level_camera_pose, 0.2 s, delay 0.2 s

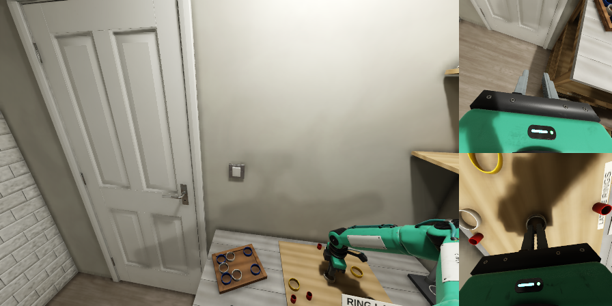R 479 794 522, 1 100 -1, -27 0 -96, 7. L -329 742 176, -1 73 68, 100 1 1, 30. Base. Camera 1605, 0 35 94, 100 0 0
R620699380501600499473500404007 L418685294499573568600501501030 B500500500

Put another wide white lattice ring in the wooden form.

R619704380501600499473500404008
